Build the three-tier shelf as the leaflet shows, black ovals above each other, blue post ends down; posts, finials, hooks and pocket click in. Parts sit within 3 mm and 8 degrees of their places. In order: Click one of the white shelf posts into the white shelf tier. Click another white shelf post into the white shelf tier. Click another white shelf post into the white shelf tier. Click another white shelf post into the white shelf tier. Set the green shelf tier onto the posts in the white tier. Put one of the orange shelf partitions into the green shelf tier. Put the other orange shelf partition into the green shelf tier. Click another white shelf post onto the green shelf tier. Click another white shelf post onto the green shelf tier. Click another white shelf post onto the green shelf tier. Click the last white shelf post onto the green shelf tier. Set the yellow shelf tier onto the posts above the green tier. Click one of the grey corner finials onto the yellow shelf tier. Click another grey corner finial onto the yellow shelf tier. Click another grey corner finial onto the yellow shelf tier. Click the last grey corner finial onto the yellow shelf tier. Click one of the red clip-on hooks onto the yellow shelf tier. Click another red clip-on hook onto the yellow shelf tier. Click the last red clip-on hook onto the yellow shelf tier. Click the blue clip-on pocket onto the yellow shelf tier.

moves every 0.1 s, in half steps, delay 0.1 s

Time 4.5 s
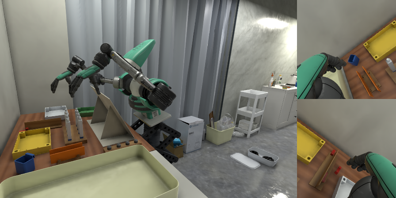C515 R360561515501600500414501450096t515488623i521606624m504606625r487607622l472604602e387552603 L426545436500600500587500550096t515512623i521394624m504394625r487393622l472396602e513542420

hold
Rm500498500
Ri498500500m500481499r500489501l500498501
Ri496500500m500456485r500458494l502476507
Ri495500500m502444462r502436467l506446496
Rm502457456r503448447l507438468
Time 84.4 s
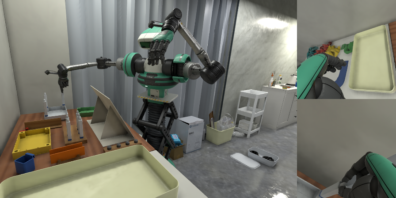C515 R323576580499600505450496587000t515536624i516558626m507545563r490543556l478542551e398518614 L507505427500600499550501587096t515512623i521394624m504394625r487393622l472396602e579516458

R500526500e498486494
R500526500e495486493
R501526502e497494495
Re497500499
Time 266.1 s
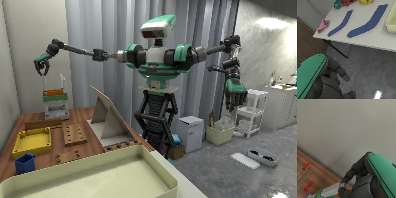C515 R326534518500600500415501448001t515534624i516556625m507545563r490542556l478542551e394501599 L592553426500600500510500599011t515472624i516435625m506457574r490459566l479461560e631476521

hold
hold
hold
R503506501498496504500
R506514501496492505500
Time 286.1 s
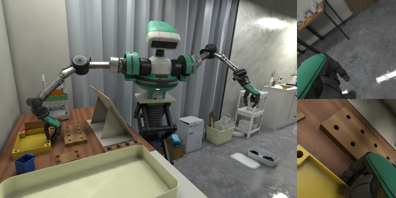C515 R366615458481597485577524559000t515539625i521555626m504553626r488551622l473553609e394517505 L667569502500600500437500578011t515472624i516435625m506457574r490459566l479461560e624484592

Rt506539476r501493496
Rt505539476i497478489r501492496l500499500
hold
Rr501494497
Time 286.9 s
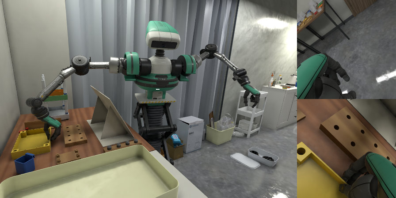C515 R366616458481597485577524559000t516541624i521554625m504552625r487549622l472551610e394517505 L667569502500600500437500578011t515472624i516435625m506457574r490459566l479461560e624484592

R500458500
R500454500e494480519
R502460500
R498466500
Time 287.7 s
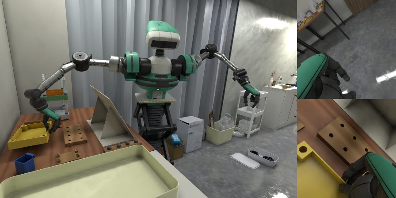C515 R366604458481597485577524559000t517541624i521554625m504552625r488547621l472551610e393512509 L667569502500600500437500578011t515472624i516435625m506457574r490459566l479461560e624484592

hold
R500472500500510502500
R502442500500520502500
R502412500498530502500
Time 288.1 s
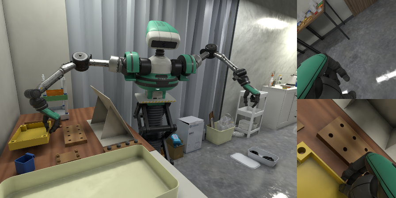C515 R366604458481597485578524559000t517541624i522554625m505552625r488548621l472551610e393511510 L667569502500600500437500578011t515472624i516435625m506457574r490459566l479461560e624484592

R504398501498536502500
R506390501498542502500
R506392501500542502500
R506394501500542500500e506466536
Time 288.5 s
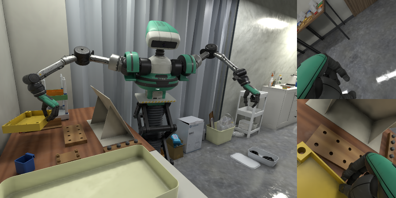C515 R366584458477597490590525537000t517541624i522554625m505552625r488548621l472551610e393502517 L667569502500600500437500578011t515472624i516435625m506457574r490459566l479461560e624484592

R508396501500540500500
R507396503500540500500
R509398506500542502500
R509400508500542502500
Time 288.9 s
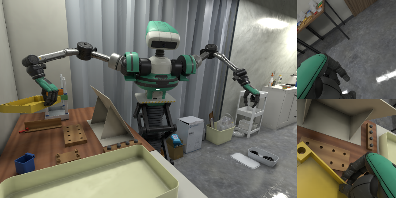C515 R367566458475597496596525513000t517541624i522554625m505552625r488548621l472551610e395495524 L666569502500600500437500578011t515472624i516435625m506457574r490459566l479461560e624484592

R508402510500540502500
R504404513500540500500t502538477i497477488r501496498
R495412517500542500500e514472525
R474428528500542500500
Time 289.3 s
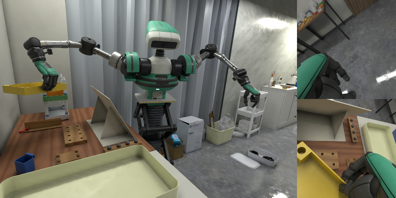C515 R369543461475597505595526482000t517541624i522554625m505552625r488548621l472551610e398487530 L667569502500600500437500578011t515472624i516435625m506457574r490459566l479461560e624484592

R456444539500540502500
R443458546502540502500
R438462549502540502500
R440462550502540502500
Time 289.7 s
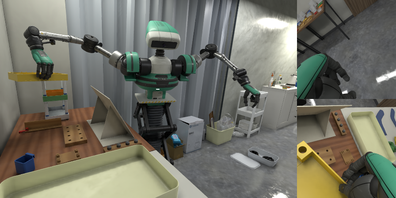C515 R361531468477597512586526455000t517541624i521554625m504552625r489548621l472551610e400483534 L667569502500600500437500578011t515472624i516435625m506457574r490459566l479461560e624484592

R448460549500538502500
R462464540502530502500
R476472528502520500500
R490484512502510500500
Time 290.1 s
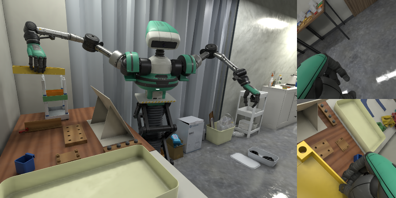C515 R351525476480597516573526436000t517541624i521554625m504552625r489548621l472551610e401482536 L666569502500600500437500578011t515472624i516435625m506457574r490459566l479461560e624484592

R495494503
hold
R500498500502500502500
hold
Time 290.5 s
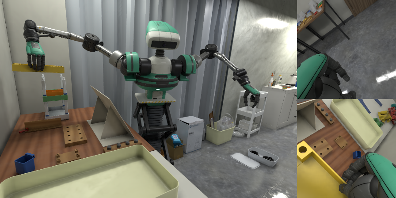C515 R349522479482597518568526432000t517541624i521554625m504552625r489547621l472551610e401481536 L667569502500600500437500578011t515472624i516435625m506457574r490459566l479461560e624484592

hold
R502498500502500500500 B500500496
B500500482
Rt501538477i498476488r500497498 B500500463
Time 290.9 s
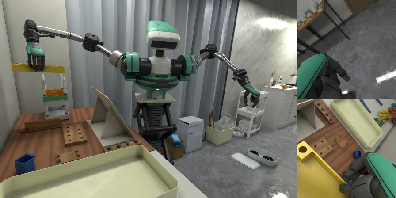C515 R349522479481596519568526432000t517541624i521554625m504552625r489547621l472551610e401481536 L666569502500600500437500578011t515472624i516435625m506457574r490459566l479461560e624484592

B500500447
B501500438
B501499436
B500499441
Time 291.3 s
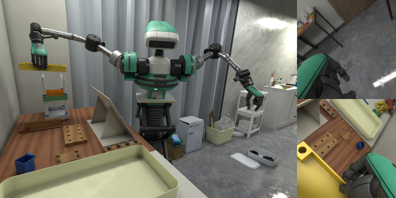C515 R341522502484596521559526423000t516541624i521554625m504552625r488548621l472551610e400481551 L659569482500600500448500586011t515472624i516435625m506457574r490459566l479461560e629484577

B500500454
B500500472
hold
hold
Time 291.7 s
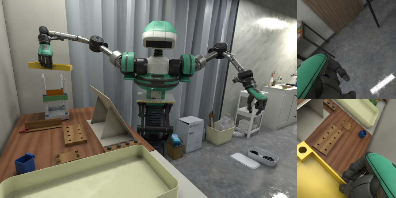C515 R336522525487597523548526416000t516541624i521554625m504552625r488548621l472551610e402481566 L648569464500600500460500592011t515472624i516435625m506457574r490459566l479461560e632484562

hold
hold
hold
R494480503502510500500
R486462505502522500500
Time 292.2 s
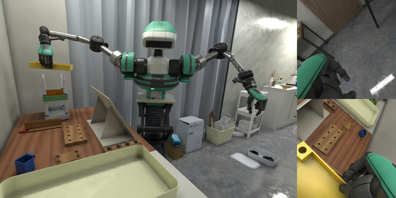C515 R336522525487596523548526416000t516541624i521554625m504552625r488548621l472551610e401481566 L648569463500600500460500592011t515472624i516435625m506457574r490459566l479461560e632484561

R482444500500532502500
R481434490500538502500
R481426486502540502500
R481424488502540500500t500538477i498476487m500490495
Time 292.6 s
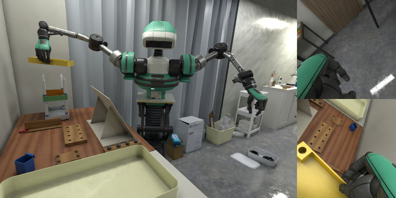C515 R333512525492596525530526408000t516541624i521554625m504552625r488548621l472551610e401479561 L648569464500600500460500592011t515472624i516435625m506457574r490459566l479461560e632484562

R480428496502540500500
R478434506502538500500
R480456524502536500500
R482480544502536502500
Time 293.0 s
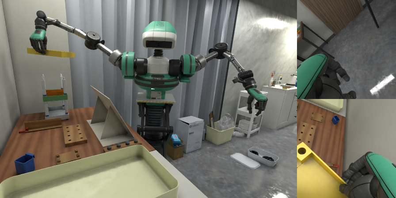C515 R329498524499596527504527404000t515541624i521554625m503552625r488548621l472551610e398478548 L648569464500600500460500592011t515472624i516435625m506457574r490459566l479461560e632484562

R487506555502538502500
R491524559502538500500
R497542556502538500500
R496552552502538500500
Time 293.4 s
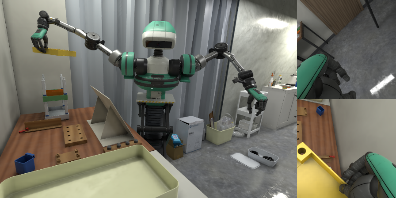C515 R325498533506596527479527406000t515541624i521554625m503551625r488548621l472551610e400477553 L648569463500600500460500592011t515472624i516435625m506457574r490459566l479461560e632484562

R498560546502540500500
R497562540502540500500
R499564536502540500500
R501566532500540502500
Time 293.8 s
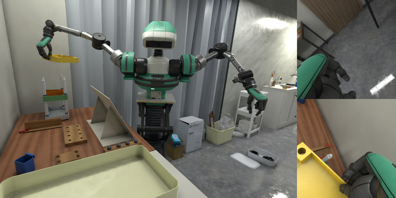C515 R325510543514596525454528416000t515541624i521554625m503551625r488548621l472551610e406476569 L648569464500600500460500592011t515472624i516435625m506457574r490459566l479461560e632484562

R500566528500540502500
R500566520502538500500
R499556512502532498500
R501542506502524500500
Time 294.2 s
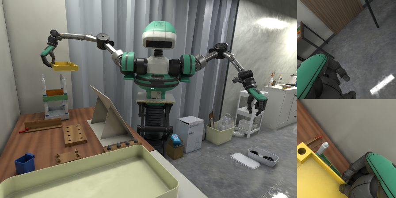C515 R325524549520596520432528432000t515541624i521554625m503551625r488548621l472551610e411476576 L648569464500600500460500592011t515472624i516435625m506457574r490459566l479461560e632484562

R500524504500514500500
hold
hold
R502496498502500500500t500538477m502489494r500497499
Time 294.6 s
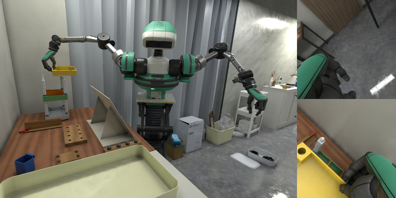C515 R325531550522596517425528441000t515541624i521554625m503552625r488548621l472551610e412475577 L648569464500600500460500592011t515472624i516435625m506457574r490459566l479461560e632484562

hold
hold
R483500489498498496500
R466502481498496494500
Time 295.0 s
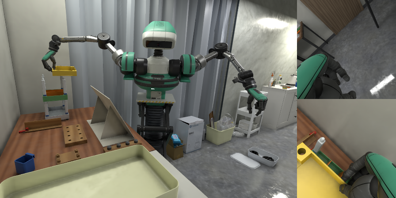C515 R325531550522596518424528441000t515541624i521554625m501551624r487548621l472551610e413475577 L648569464500600500460500592011t515472624i516435625m506457574r490459566l479461560e632484562

R456504474497496494500
R456504474498496496500
R456504474496494496500
R458504473496494496500
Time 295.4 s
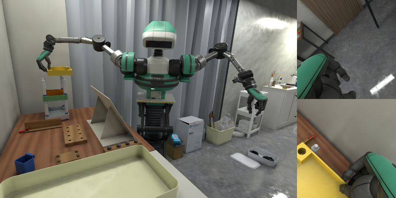C515 R318532545524596516427529438000t515541624i521554625m501551624r487548621l472551610e404480570 L648569464500600500460500592011t515472624i516435625m506457574r490459566l479461560e632484562

R462502475498496496500
R468502479
R481502488500498498500
hold
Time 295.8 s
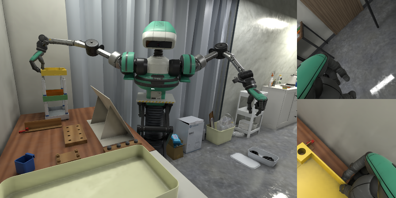C515 R309533540526596514429529435000t515541624i521554625m501551624r487548621l472551610e394489559 L648569464500600500460500592011t515472624i516435625m506457574r490459566l479461560e632484562

Rt500538477i498475486m504489493r501496498
hold
Rm502490494
Ri498477488m496492497
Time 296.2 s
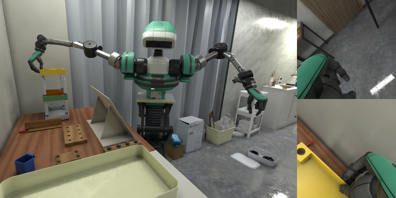C515 R308533540526596514430529435000t515540624i521553625m508553625r487548621l472551610e393491556 L648569464500600500460500592011t515472624i516435625m506457574r490459566l479461560e632484562

hold
Rm498491496
R502498502m500490494
hold
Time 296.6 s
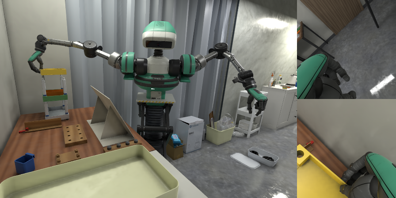C515 R308533539526596514430529435000t514540624i521553625m504552625r487549622l472551610e393491557 L648569464500600500460500592011t515472624i516435625m506457574r490459566l479461560e632484562

hold
hold
R502498498502504502500
R502498498504506504500
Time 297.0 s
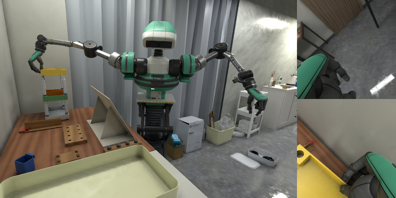C515 R308533540526596514430529435000t514540624i521553625m503552624r487549621l472551610e393491557 L648569464500600500460500592011t515472624i516435625m506457574r490459566l479461560e632484562

R504498498506508503500
R504498500506508501500
hold
hold
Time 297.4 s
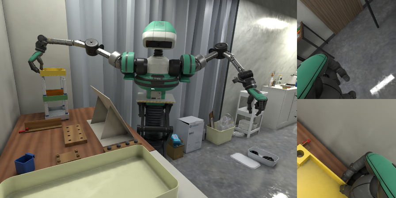C515 R309533539524596516426529439000t514540624i521553625m503552624r487549621l472551610e395488559 L648569464500600500460500592011t515472624i516435625m506457574r490459566l479461560e632484562

R500498498500500500500
hold
R502496500
hold
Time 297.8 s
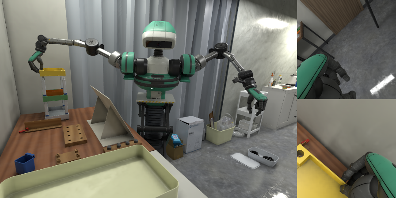C515 R309533539524596516426529440000t514540624i521553625m503552624r487549621l472551610e396487559 L648569464500600500460500592011t515472624i516435625m506457574r490459566l479461560e632484562

R502502500
R500510502500498500500
R500514502
R500514502
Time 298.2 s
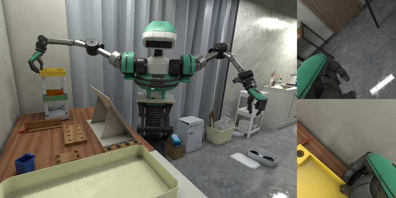C515 R309534539524596516426528439000t514540624i521553625m503552624r487549621l472551610e396487560 L648569464500600500460500592011t515472624i516435625m506457574r490459566l479461560e632484562

R502514502
R502512500t502539477i498476486m502490495r501494497
R502512500
R502512500
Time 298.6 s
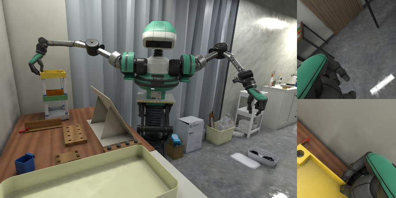C515 R309537540523596516426528439000t514540624i521553625m503552624r487549621l472551610e396488561 L648569464500600500460500592011t515472624i516435625m506457574r490459566l479461560e632484562

R502510500i498477487m500491496
hold
hold
hold
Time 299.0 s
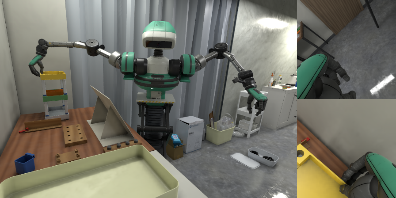C515 R308540539523596516426528439000t514540624i521553625m505552625r487549621l472551610e396488562 L648569464500600500460500592011t515472624i516435625m506457574r490459566l479461560e632484562

hold
hold
R502496502
hold
R502496502
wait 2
R502498502500500500500t500521491i499488495m500495498r501497499
Rt500501500i500499500m500499500r500499500
Rt500499500i500501500m500501500r500501500l500501500
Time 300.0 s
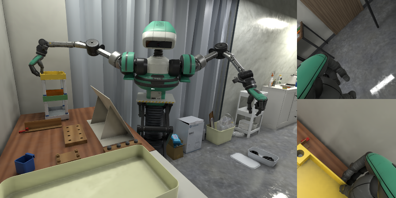C515 R308539540523596516426528439000t515540624i521554625m505552625r487549622l472551610e396488562 L648569464500600500460500592011t515472624i516435625m506457574r490459566l479461560e632484562

R502498500t500499500i500501500m500502500r500502500l500502500
Rt499499499i500502499m500503499r500503500l500503500
Rt499498499i500502499m500503499r500503500l500504500
Rt500492500i500509500m500511500r500511499l500512500
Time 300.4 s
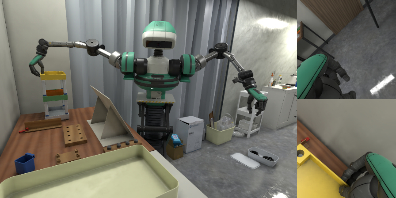C515 R309539540523596516426528439003t515538624i521557625m505555625r487552622l472553609e396488562 L648569464500600500460500592011t515472624i516435625m506457574r490459566l479461560e632484562

Ri500510500m500509500r501510500l500510500
Ri500507501r501509500l500506500
Ri500501500m499502500r501506500l500506500
hold
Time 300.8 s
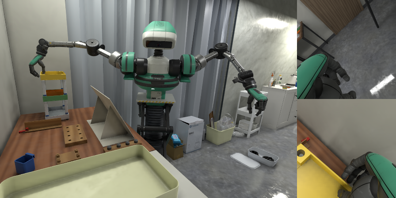C515 R309539540523596516426528439020t515530624i521566625m505564625r487562622l472563609e396488562 L648569464500600500460500592011t515472624i516435625m506457574r490459566l479461560e632484562

Ri500499500r500502500
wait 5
R498500498
hold
R500500500
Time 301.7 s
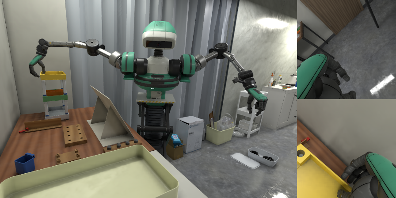C515 R309539540523596516426528439020t515530624i521565625m504565625r488565621l472567610e396488562 L648569464500600500460500592011t515472624i516435625m506457574r490459566l479461560e632484562

hold
hold
R500474500
R500446500
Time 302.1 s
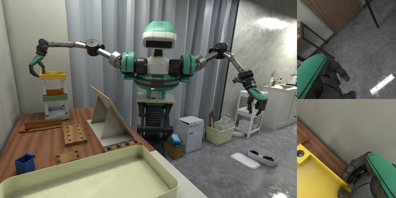C515 R309539540523596516426528439020t515530624i521565625m504565625r488565621l472567610e396488562 L648569464500600500460500592011t515472624i516435625m506457574r490459566l479461560e632484562

R502424500500498500500
R508422497500496500500
R527438488500486502500
R550460478500478502500e540458545
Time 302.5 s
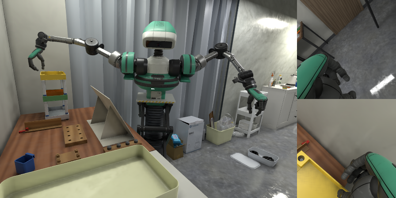C515 R309526540523596516427528438020t515530624i521565625m504565625r488565621l472567610e396486557 L648569464500600500460500592011t515472624i516435625m506457574r490459566l479461560e632484562

R578478467500470504500e560448571
R593488460498464504500
R603496457498462504500
R602500453496462504500e560480563
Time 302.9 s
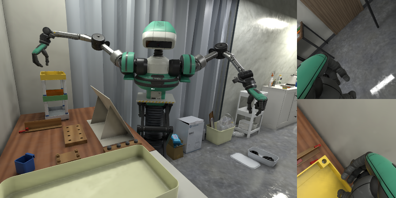C515 R322521534516597521439526425020t515530624i521565625m504565625r488565621l472567610e406476569 L648569464500600500460500592011t515472624i516435625m506457574r490459566l479461560e632484562

R602504451496462502500e537524577
R602504451496462502500e515564581
R600504453496462502500e504578572
R601504455496462502500e500572552
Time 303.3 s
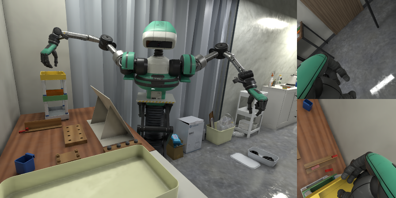C515 R341521525508597522458524412020t515530624i521565625m504565625r488565621l472567610e414479584 L649569463500600500460500592011t515472624i516435625m506457574r490459566l479461560e632484562

R600504451496462502500e497564538
R602504449496462502500e488570527
R602504449496462502500e475582514
R602504451494462501500e466590501
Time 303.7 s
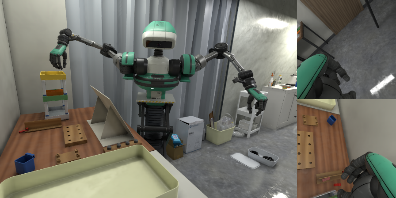C515 R363522515498598521485520403020t515530624i521565625m504565625r488565621l472567610e414493592 L648569464500600500460500592011t515472624i516435625m506457574r490459566l479461560e632484562

R600506451494462501500e461586487
R600506451496462500500e466562483
R600506451496462500500e474534480
R596508454496462500500
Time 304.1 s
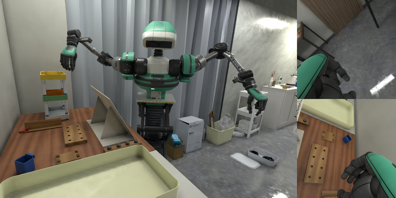C515 R383523506491598516510517402020t515530624i521565625m504565625r488565621l472567610e408509592 L648569464500600500460500592011t515472624i516435625m506457574r490459566l479461560e632484562

R579508461496468500500
R558508471496478500500
R531506485498488498500
R510502495
